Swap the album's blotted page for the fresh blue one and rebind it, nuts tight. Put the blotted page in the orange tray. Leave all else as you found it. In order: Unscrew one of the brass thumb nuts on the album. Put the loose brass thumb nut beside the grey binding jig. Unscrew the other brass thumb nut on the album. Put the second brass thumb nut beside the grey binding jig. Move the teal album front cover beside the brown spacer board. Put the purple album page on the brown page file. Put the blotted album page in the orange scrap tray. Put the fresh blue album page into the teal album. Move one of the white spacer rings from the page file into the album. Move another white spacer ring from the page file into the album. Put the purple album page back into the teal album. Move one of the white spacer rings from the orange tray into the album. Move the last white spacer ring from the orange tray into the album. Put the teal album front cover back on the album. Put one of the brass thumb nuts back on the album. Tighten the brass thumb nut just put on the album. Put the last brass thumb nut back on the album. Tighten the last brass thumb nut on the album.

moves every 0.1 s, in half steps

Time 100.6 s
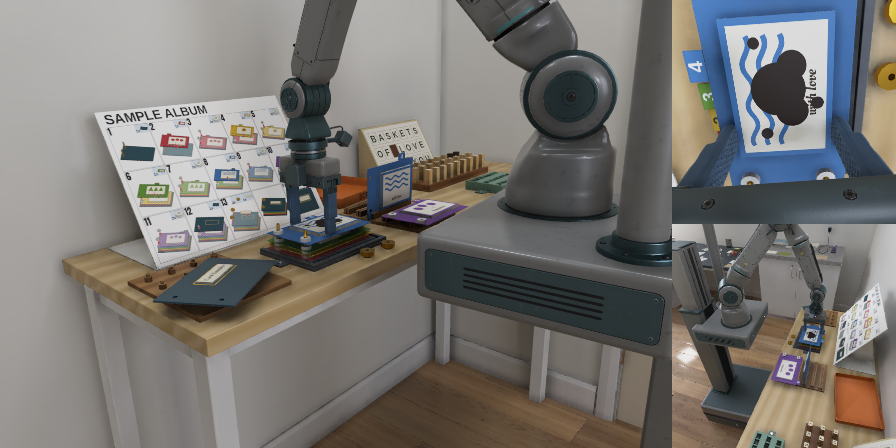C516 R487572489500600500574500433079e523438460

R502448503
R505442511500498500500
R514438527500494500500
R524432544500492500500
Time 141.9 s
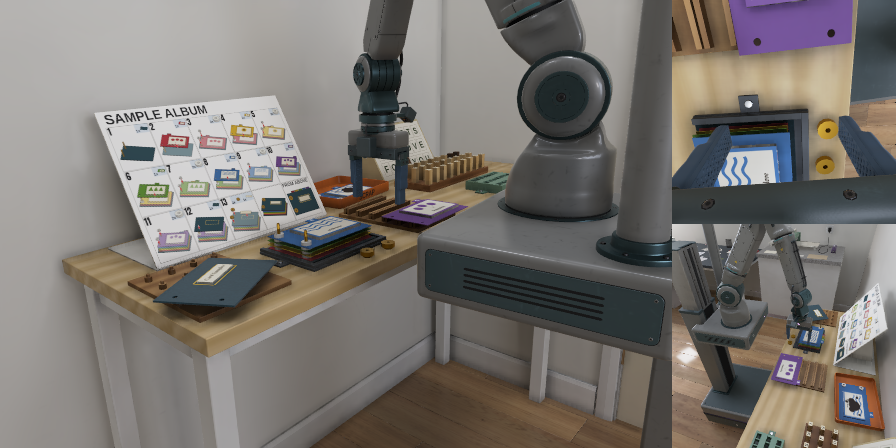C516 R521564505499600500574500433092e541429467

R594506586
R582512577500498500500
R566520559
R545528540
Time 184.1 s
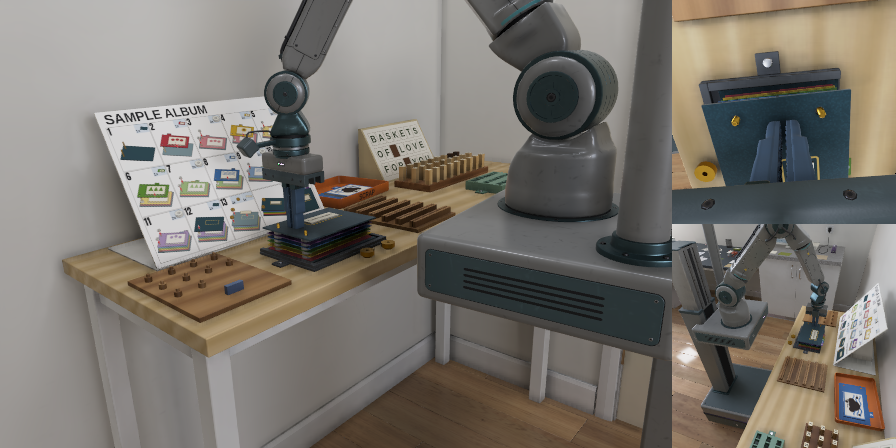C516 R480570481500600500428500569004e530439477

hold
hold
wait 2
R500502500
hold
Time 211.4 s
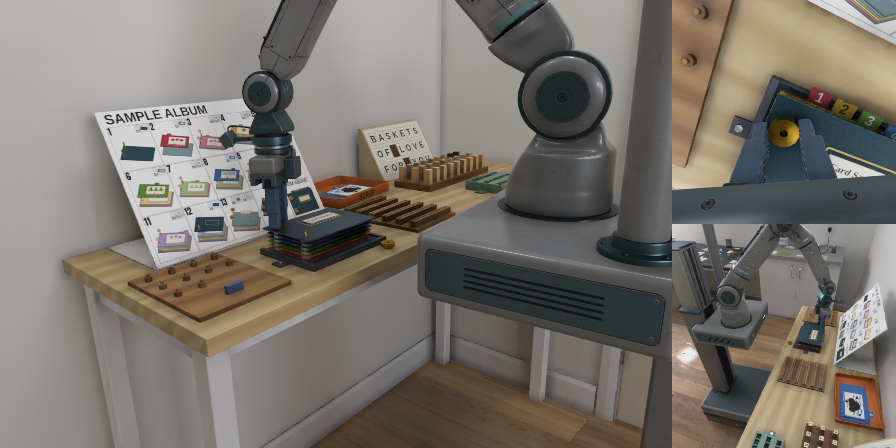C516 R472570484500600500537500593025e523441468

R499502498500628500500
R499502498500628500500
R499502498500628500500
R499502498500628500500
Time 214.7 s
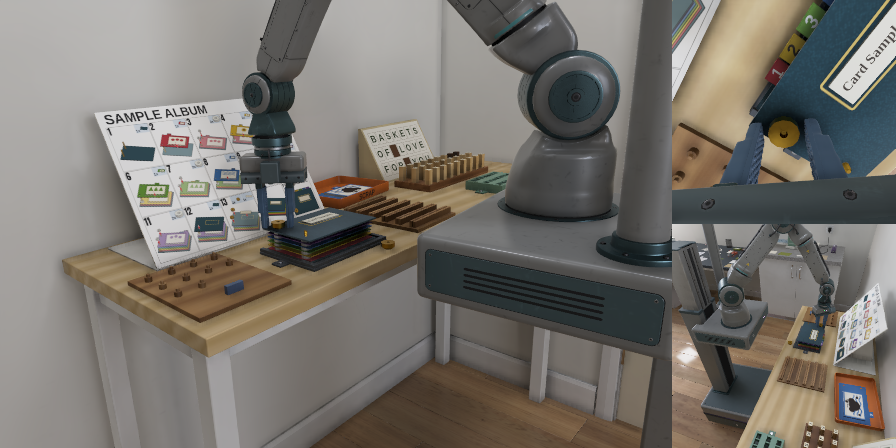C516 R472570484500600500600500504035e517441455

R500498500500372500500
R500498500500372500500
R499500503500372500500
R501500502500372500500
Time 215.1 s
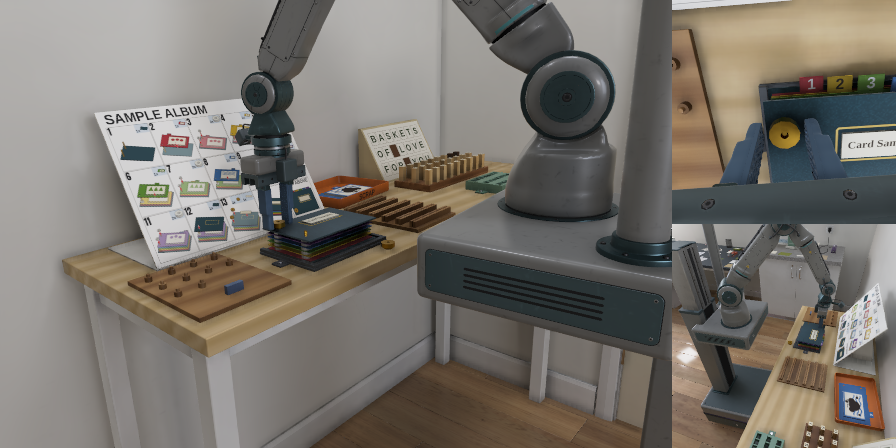C516 R472570484500600500559500581035e521441464

R500500500500372500500
R501500502500372500500
R501500502500372500500
R501500502500374500500
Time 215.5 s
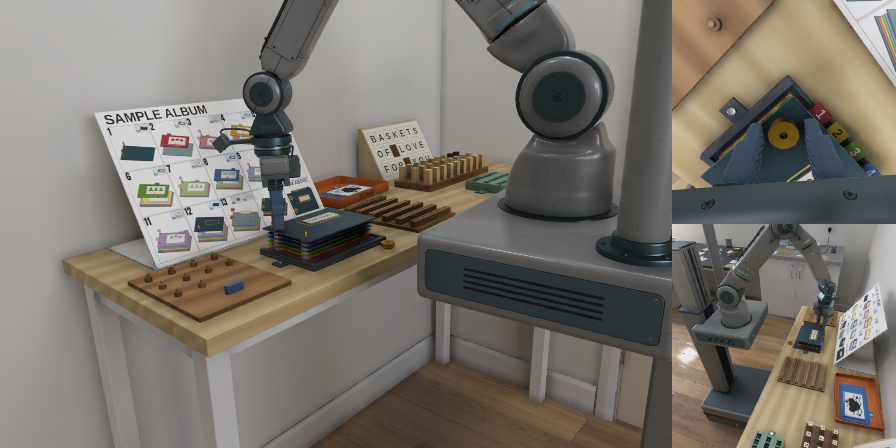C516 R472570484500600500473500596035e524441472

R500500500500374500500
R500500500500372500500
R500498500500372500500
R501498502500372500500
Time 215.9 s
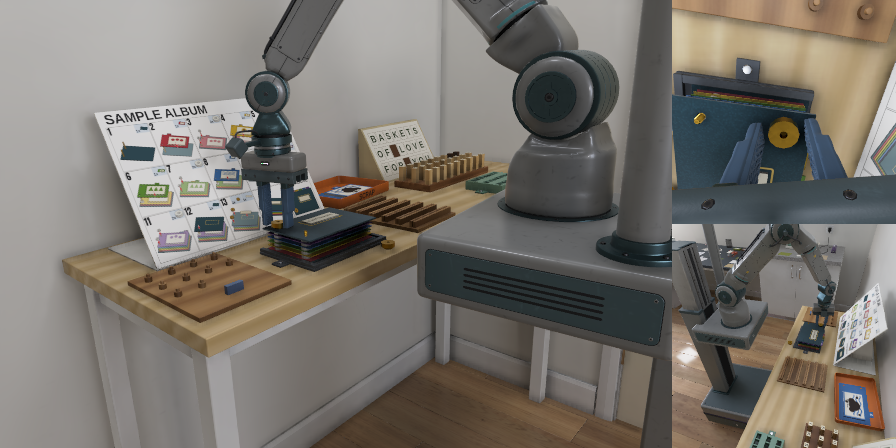C516 R472570484500600500408500540035e527443481

R501500502502372499500
R498500501502388499465
R500500500500472500500
R500500500498564501500
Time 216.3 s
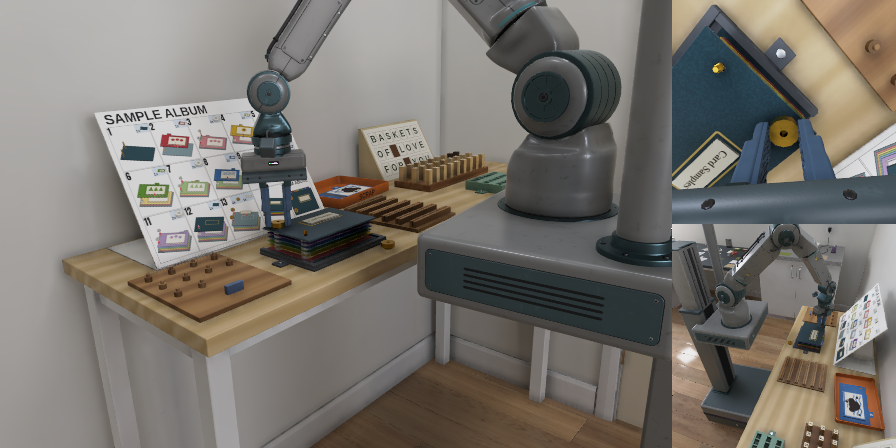C516 R472570484500600500400500494023e530445488

R501500497498618501500
R501500497500628500500
R499502498500628500500
R499502498500628500500
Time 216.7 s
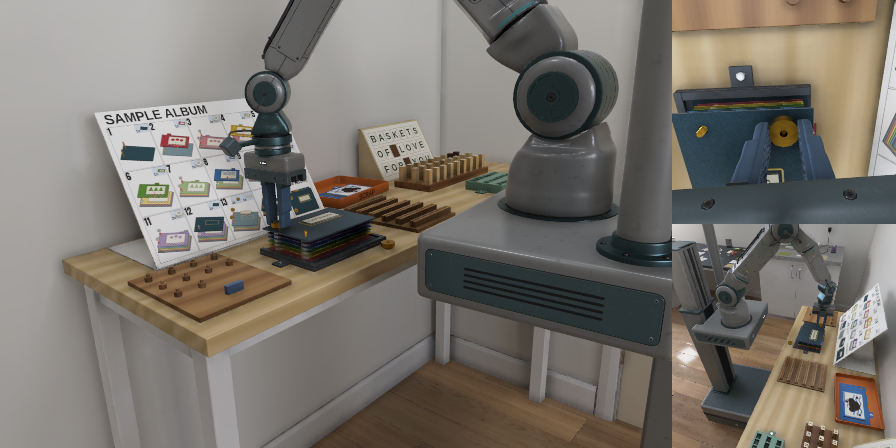C516 R472570484500600500432500573023e527442479

R499502498500628500500
R499502498500628500500
R499502498500628500500
R499502498500628500500
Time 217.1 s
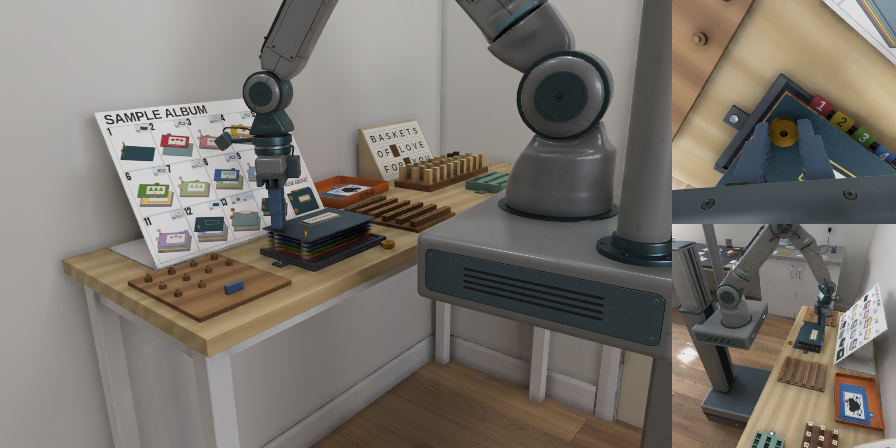C516 R472570484500600500515500599023e523441471

R497502499500628500500
R497502499500630500500
R497502499500630500500
R499504498500628500500
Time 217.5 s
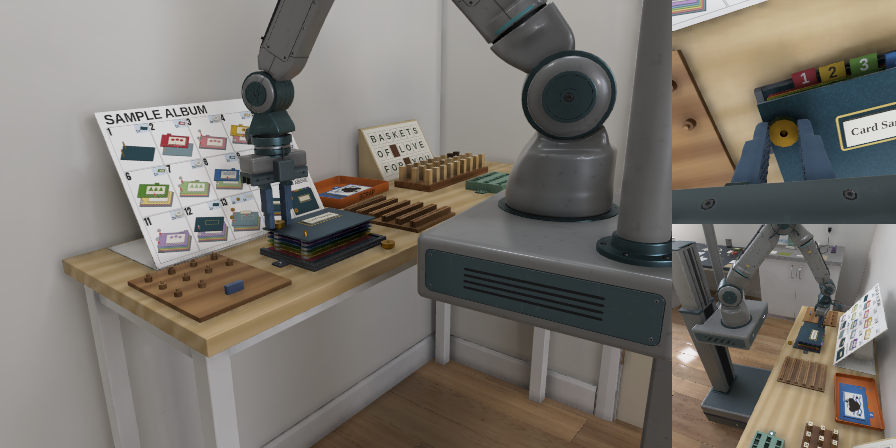C516 R472570484500600500587500549023e520441462

R499504498500628500500
R499504498500628500500
R499504498500628500500
R502504499499628498500
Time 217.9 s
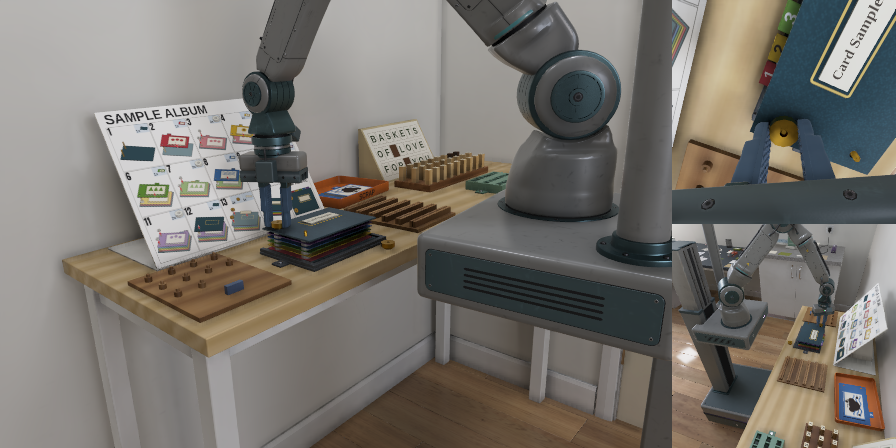C516 R472570485500600500593500463023e517442454

R502504499499628498500
R502506499499628498500
R502506496499628498500
R502506496499624498500
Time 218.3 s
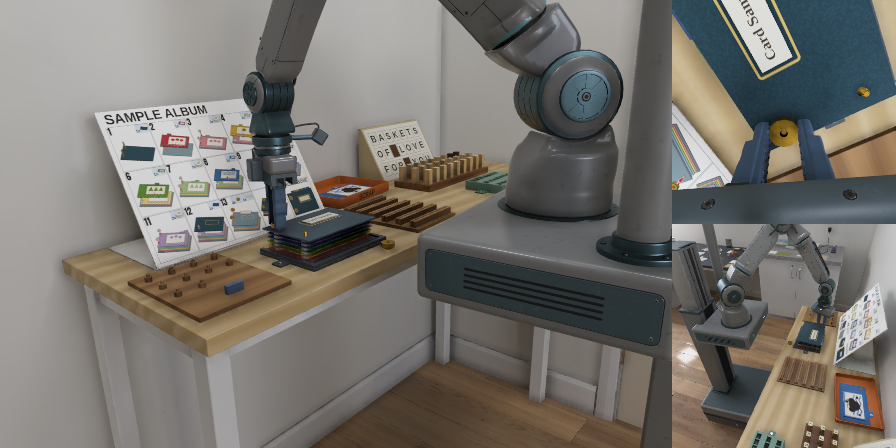C516 R472570485499600500530501405023e513444445

R502506496498596497500
R502506496498566497500
R500500500500486500500
R500500500501466502500
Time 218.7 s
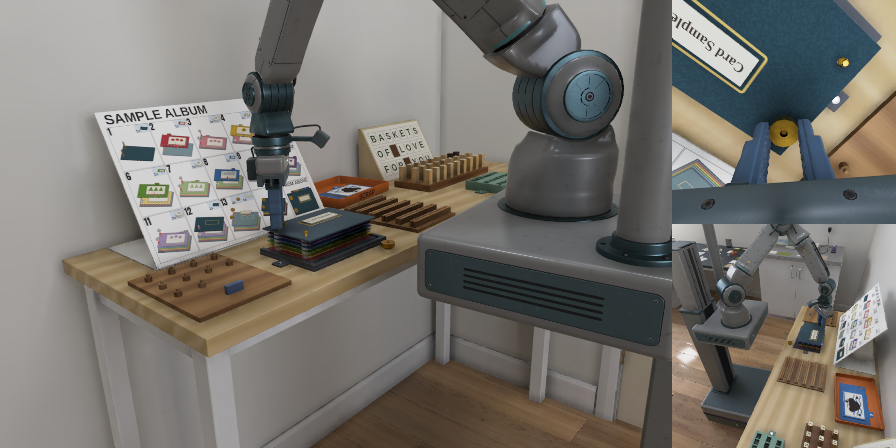C516 R472570485499600501508501400023e511446440

hold
hold
hold
R502500499499514498500
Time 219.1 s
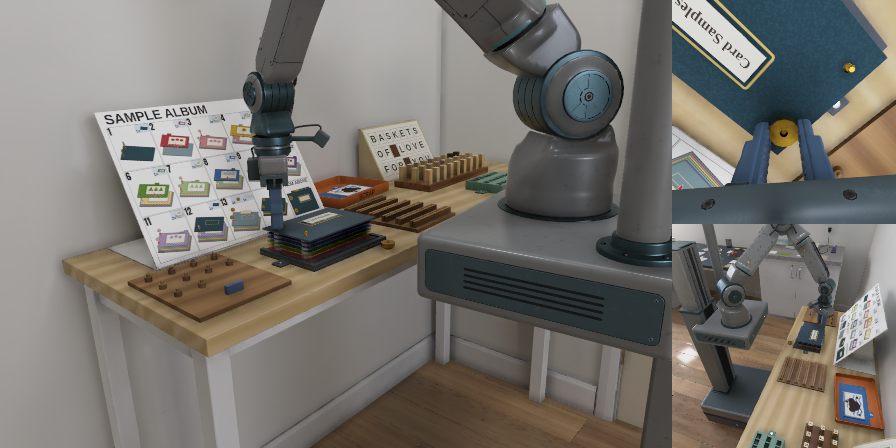C516 R472570485499600501510501400023e512445441

R502500499499528498500
R501500497499536498500
R501500497499532498500
R501500497499520498500
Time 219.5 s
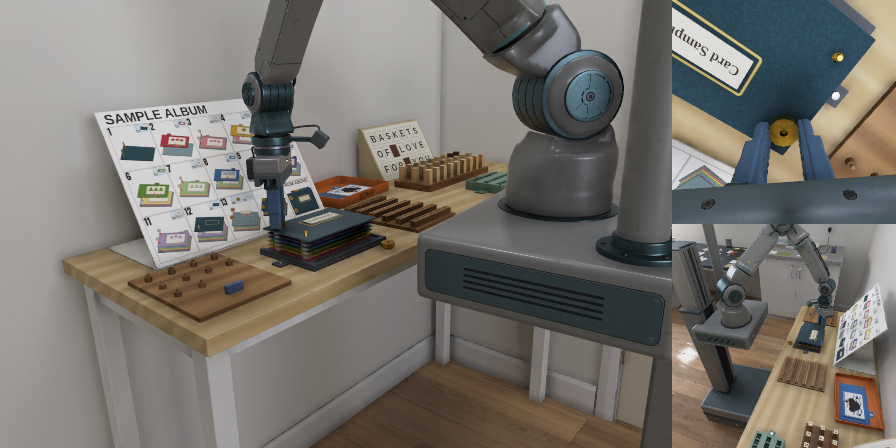C516 R472570485500600501490501401023e511446439

hold
R501500497498506501500
hold
hold
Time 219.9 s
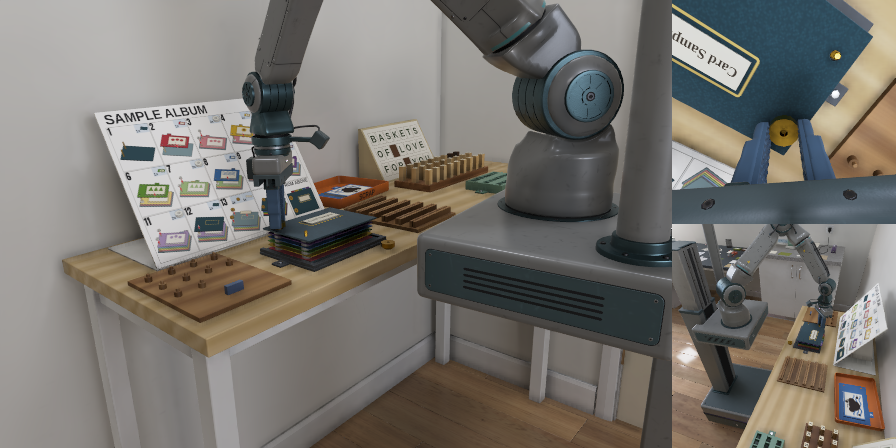C516 R472570485500600501488500401023e511446439

R501500497497504499513
hold
hold
R500500500500502500500
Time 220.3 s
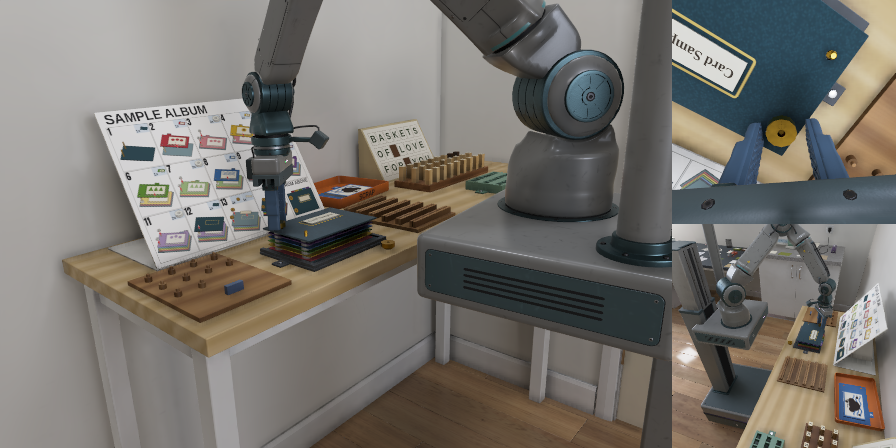C516 R472570485500600500487500401036e511446439

R501494502500500500500
R501484502500496500500
R501474502500486500500
R503472501500468500500
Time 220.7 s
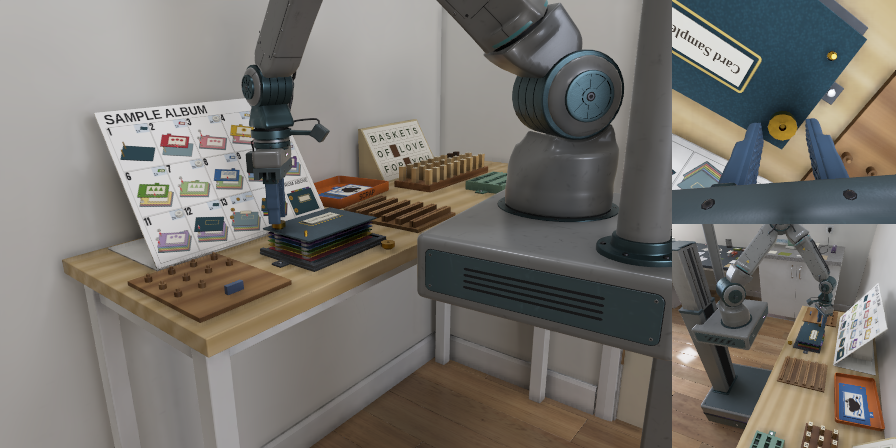C516 R472566485500600500493500400036e512445439

R516476501500446500508
R536482502500424500500
R559490505501406502500
R577496505501394502500
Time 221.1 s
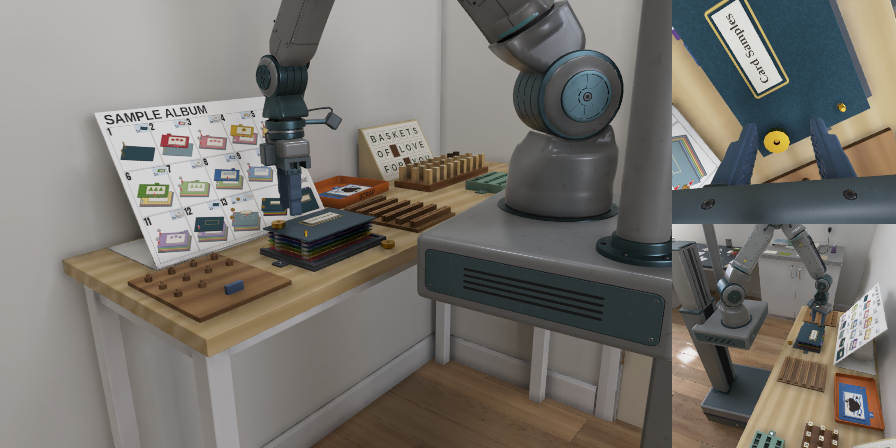C516 R480563485500600500547500412044e519438444

R587500506500388500500
R588502504500384500500
R588502504500384500500
R588502504500384500500
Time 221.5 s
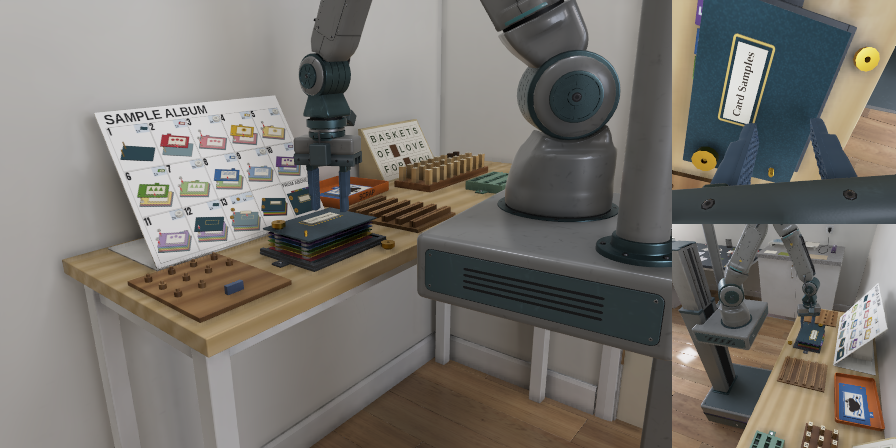C516 R498564486500600500596500473044e532431453

R587502506500384500500
R587502506500384500500
R582506506500392500500
R574514505500404500500
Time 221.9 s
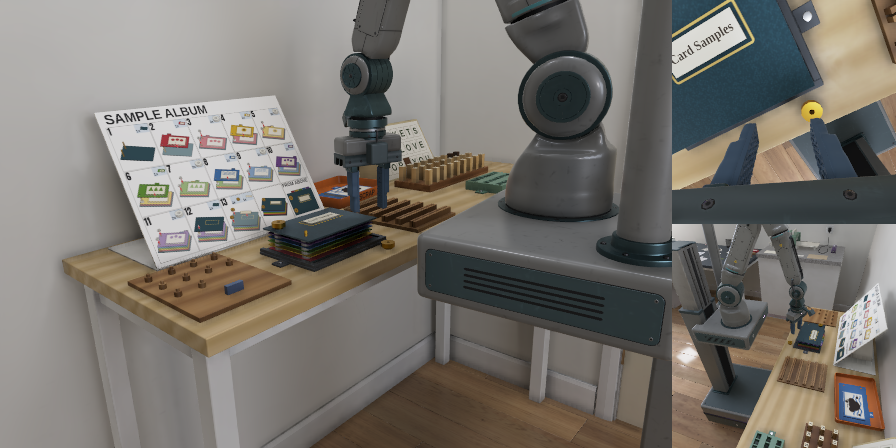C516 R515565487499600500588501548044e543426461

R557526504500424500500
R538542503500450500500
R520548501499474498500
R507544500499490498500
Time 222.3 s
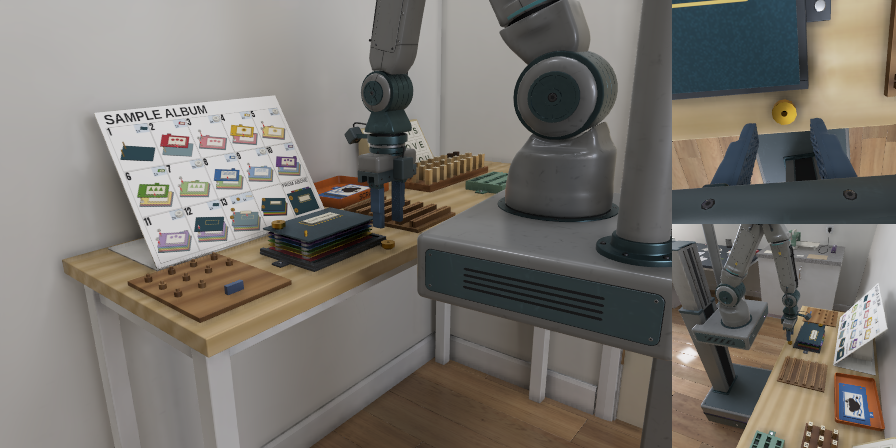C516 R522573487500600499568501573044e543429470

R500530500
hold
hold
hold
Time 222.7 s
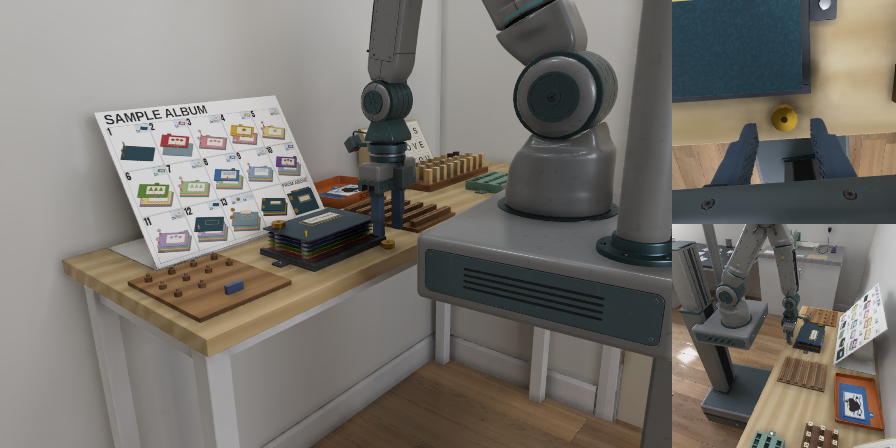C516 R522575487500600499568501573044e540431472

hold
R498508501500498500500
R499516503502494499500
R499526503502490499500
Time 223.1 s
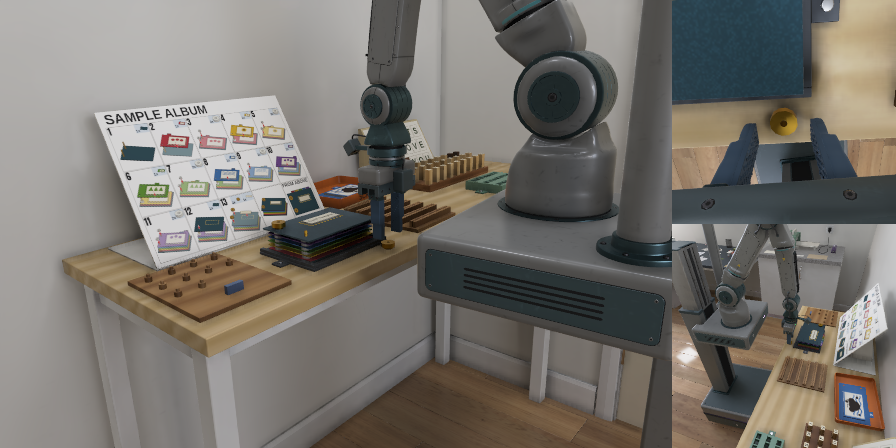C516 R522577487500600500566500575044e538432473

R499530503500490500500
R498528501
R500520500
R500510500
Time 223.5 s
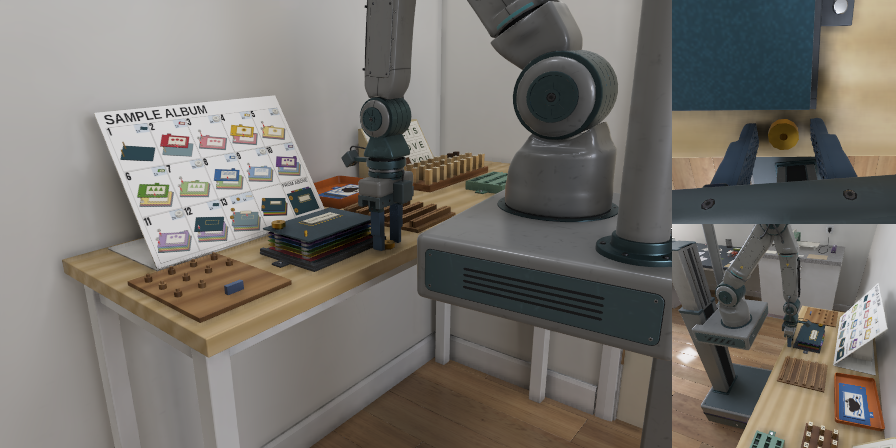C516 R522582487500600500563500577044e534436477

R502504499501500502460
R501500502501500502460
R500500500500500500460
R500500500500500500490
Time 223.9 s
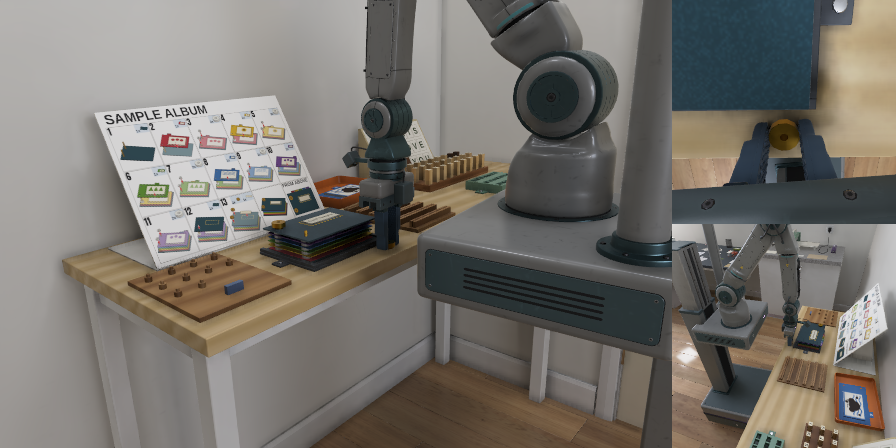C516 R522583487500600500563500577025e534437478

R500498500500498500490
R500494500500488500490
R500488500500474500500
R500476500500448500500
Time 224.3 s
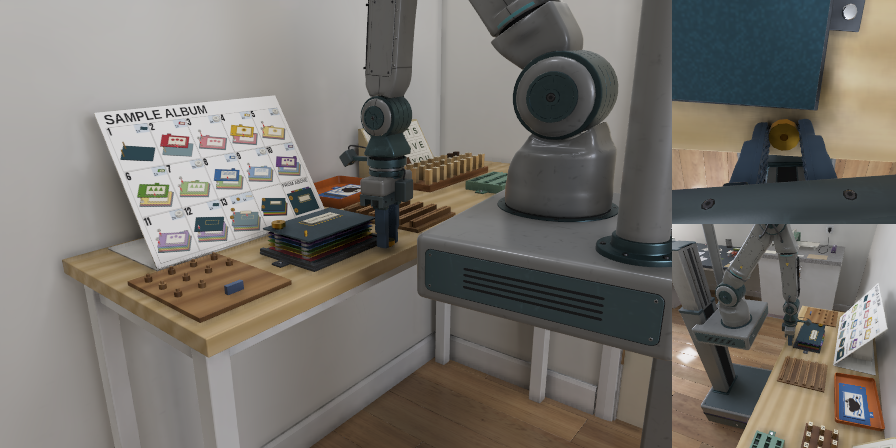C516 R522581487500600500553500585025e535436477

R501462502502426499500
R501452502502404499500
R501448502502392499500
R494448499499386498500
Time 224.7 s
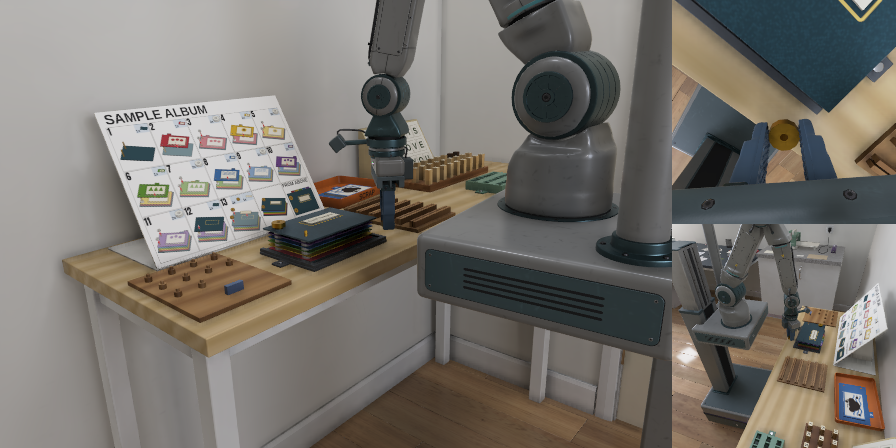C516 R522572487500600500488500599025e544430474

R485452493499384498500
R470460485500384500500
R458468478500384500500
R451476475500384500500
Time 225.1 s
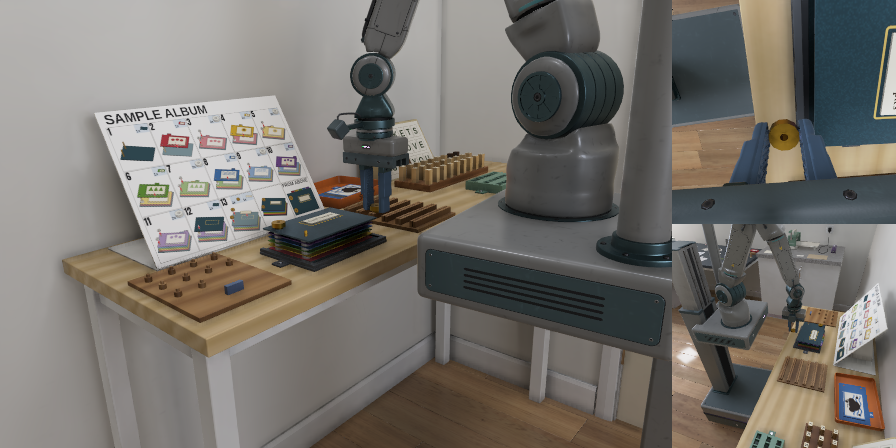C516 R515564484500600500419500559025e553426474

R446486474500384500500
R443494471500384500500
R441498471500384500500
R441500471500384500500
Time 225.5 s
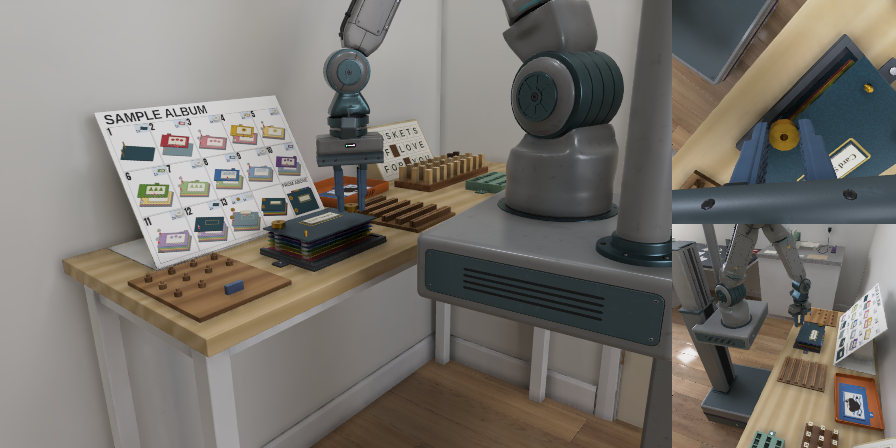C516 R504563478500600500402500481025e551429478

R441500471500384500500
R442500470499386498500
R446500472499392498500e475536549
R455506478500408500500e475536544
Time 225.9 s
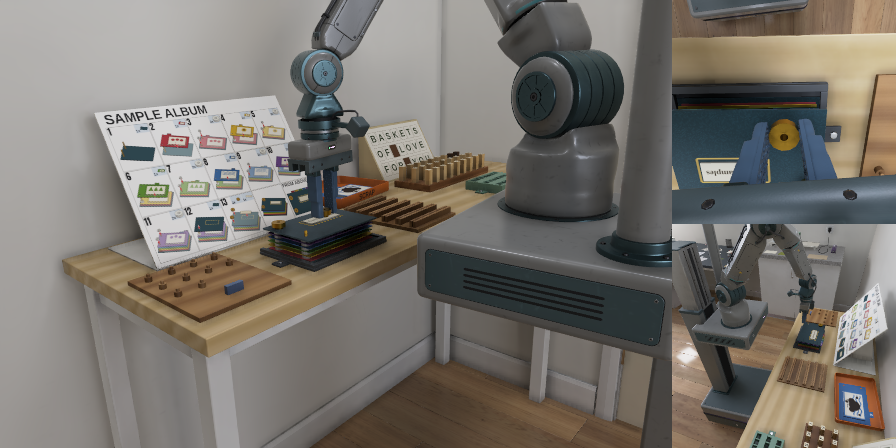C516 R492563472501600500443500418025e546435487

R464510484500430500500
R478516489500456500500
R488518494500478500500
hold
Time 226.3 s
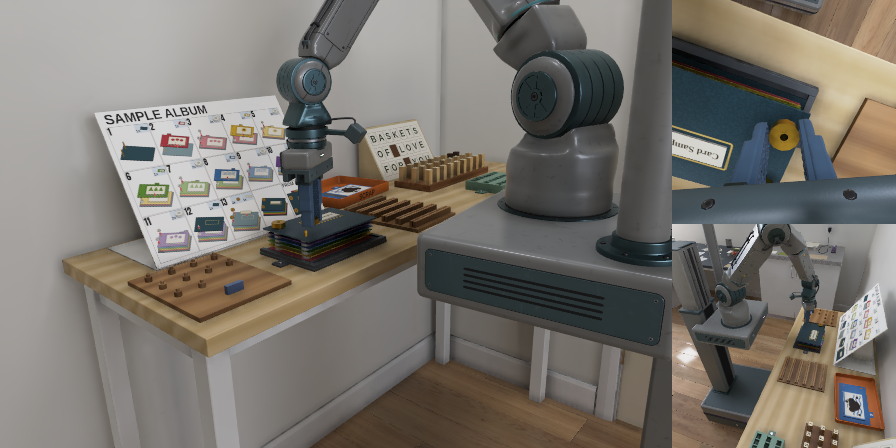C516 R488566470500600500469500405025e542440492

hold
R502500499
hold
hold
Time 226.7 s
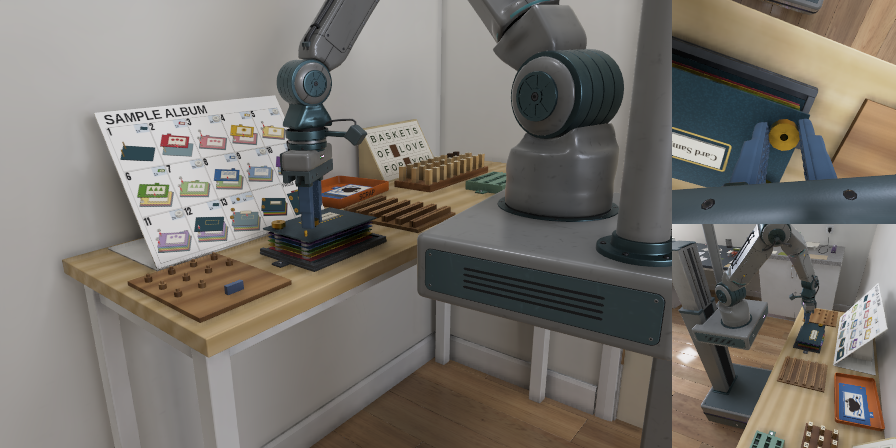C516 R488566470500600500468500405025e541440492

R492500503
R487500506
R485502506
R488504504
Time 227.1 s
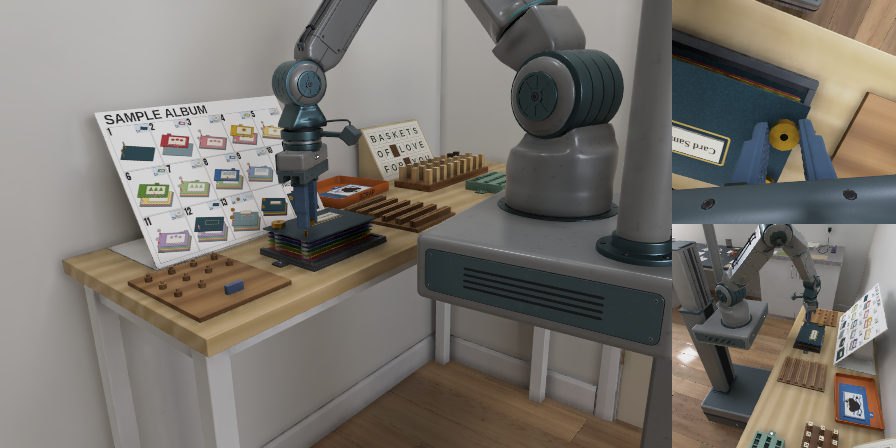C516 R486567471500600500468500405025e540442493

R494506502
R498510501
R500512500
R500510500
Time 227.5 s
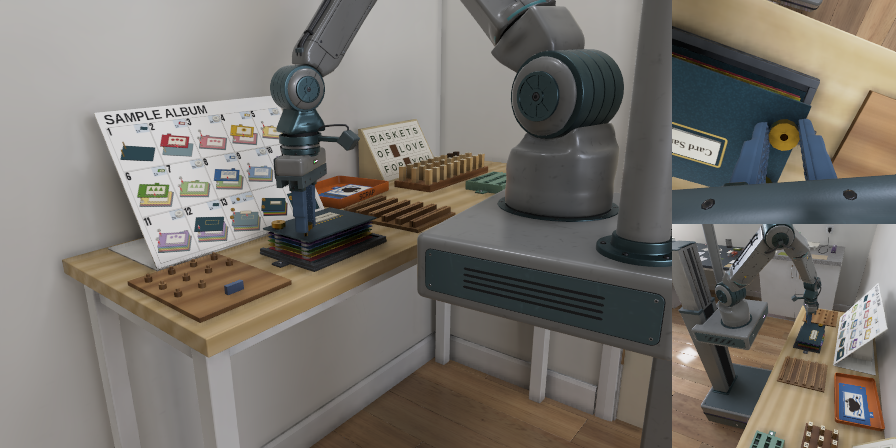C516 R486569471500600500468500405025e539443493

R500508500
R500506500501506502500
R500504500501548502500
R500500500499596503500
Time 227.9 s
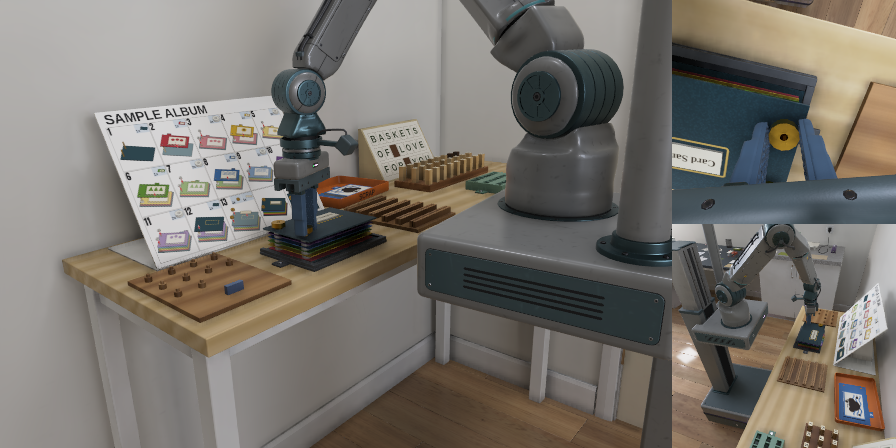C516 R486570471500600500449500414025e537443492

R499500498500622500500
R501500497500628500500
R501500497499628503500
R501500497499628503500
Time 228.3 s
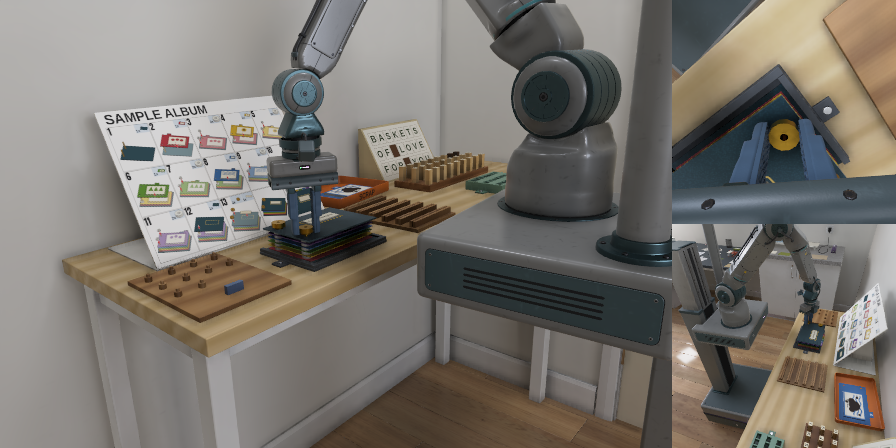C516 R486570471500600500401500485025e534438482

R502500499499628503500
R500500500499628503500
R502500499499628503500
R501500497498628501500
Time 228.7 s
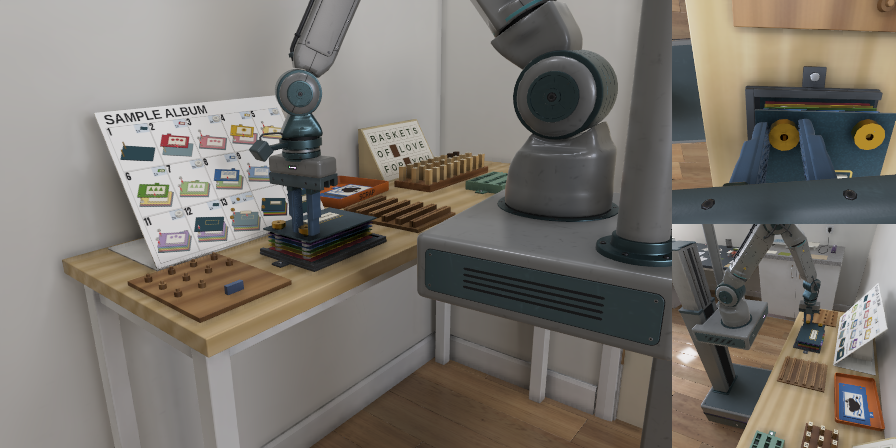C516 R486570471500600500427500568025e532436473

R501500497500628500500
R499500498500626500500
R499500498501626502500
R501500497499628503500
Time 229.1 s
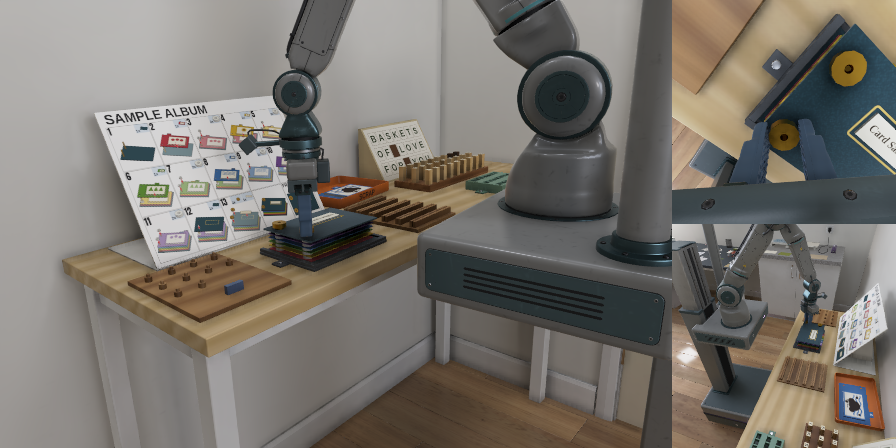C516 R486570471500600501507499600025e529435465

R499502496498628501500
R499502496498628501500
R499502496500628500500
R498502494498628501500
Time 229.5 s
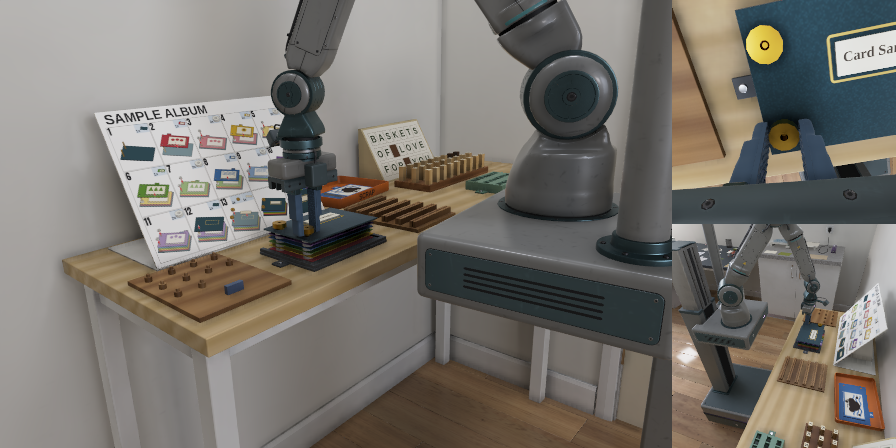C516 R486570472500600501583499556025e527434457

R498502494498626501500
R497502492498626501500
R497502492498628501500
R497502492498628501500
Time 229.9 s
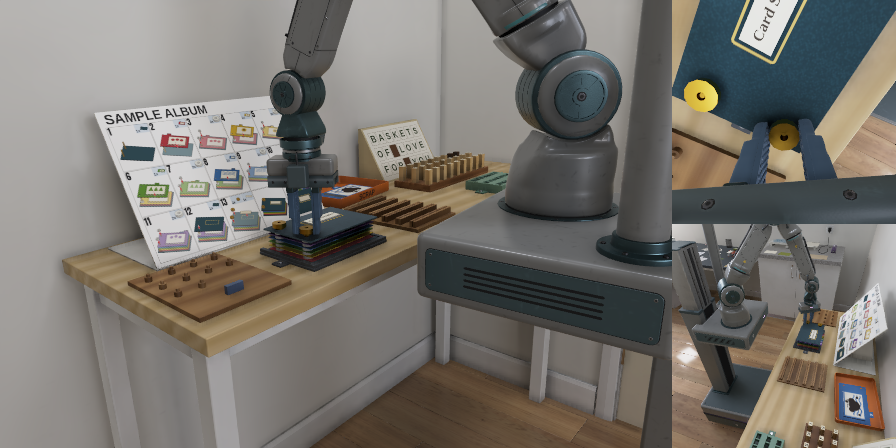C516 R486570472501600501596500471025e524435448

R497504492498628501500
R497504492498626501500
R497504492498626501500
R497504492498628501500
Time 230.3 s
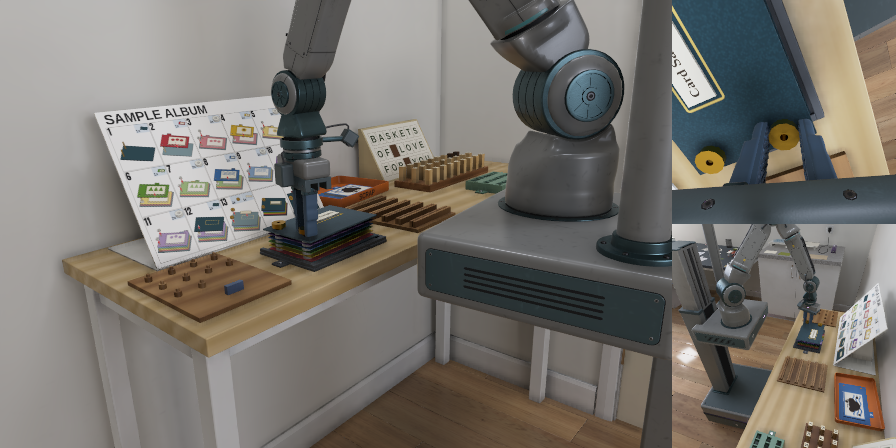C516 R486570472500600502538501407025e522437440

R497506492497628499500
R497506492497620499500
R497506492496578501500
hold
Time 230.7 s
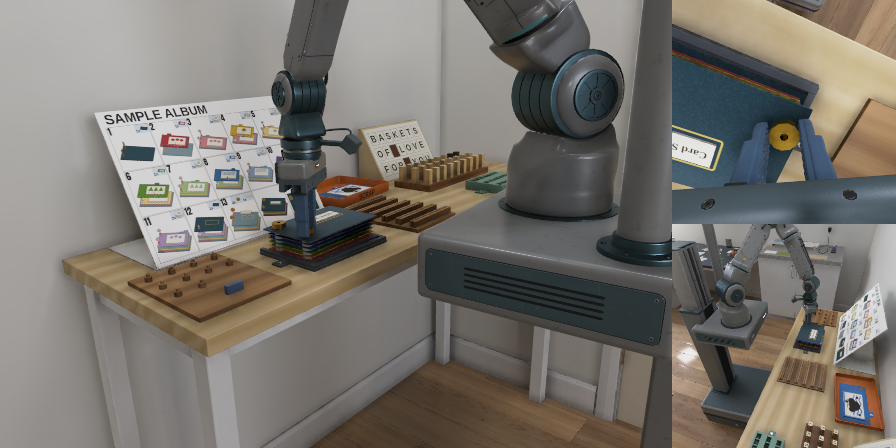C516 R486570472500600502470502405025e519439431

hold
R497504492497498499500
hold
hold
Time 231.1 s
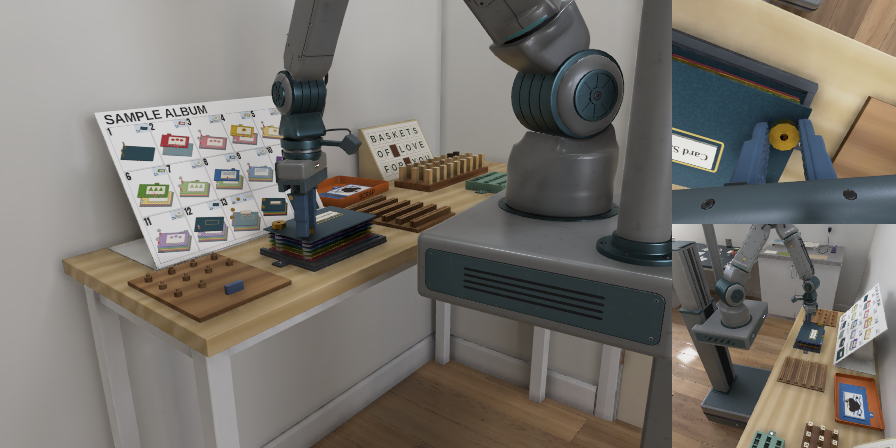C516 R486570472500600502469502405025e519439431

hold
R500500500500500500500
hold
hold
R499500498
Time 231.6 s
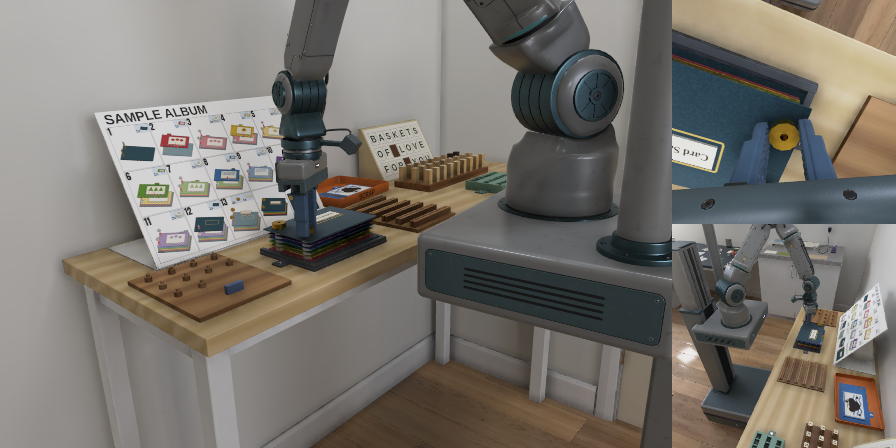C516 R486570472499600502469501405025e519439431

R500500500500500500500
hold
hold
hold
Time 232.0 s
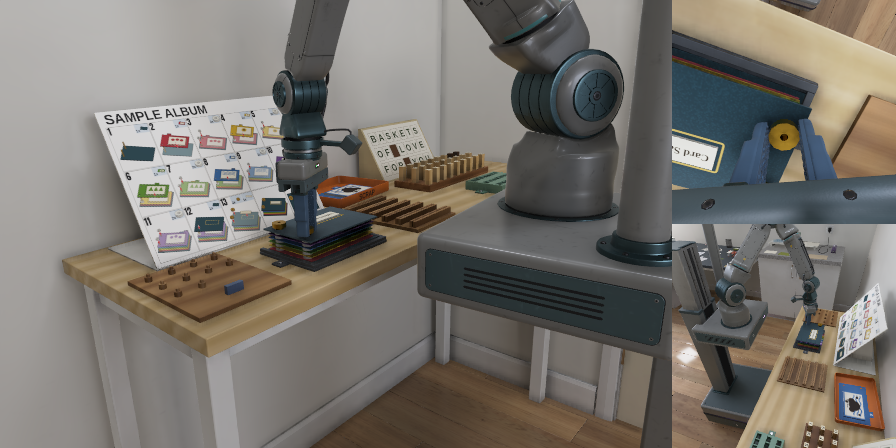C516 R486570472499600501468501405025e520439432

R499502496499444498510
R497504492499396498500
R497504495497370499500
R499500498500372500500
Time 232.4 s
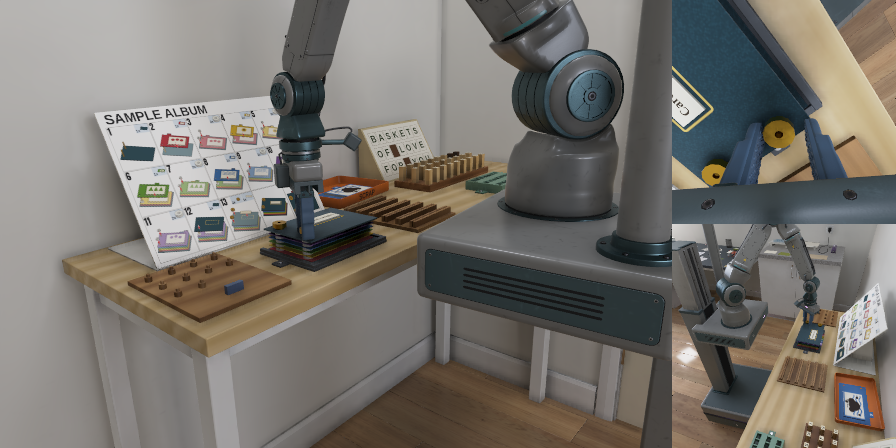C516 R485570471500600500535500406035e521438438

R501498502500372500500
R501498502500372500500
R499498503500372500500
R501498502500372500500
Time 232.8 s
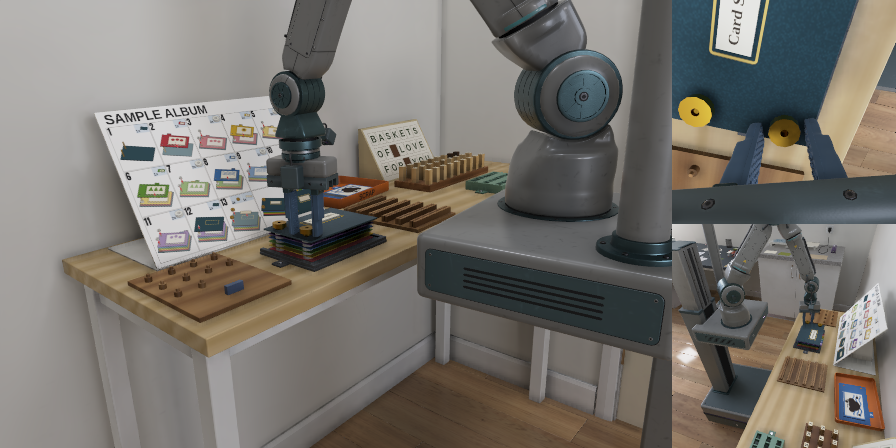C516 R485570471500600500595500469035e523435446

R500498500500372500500
R501500502500372500500
R501500502500372500500
R501498502500372500500
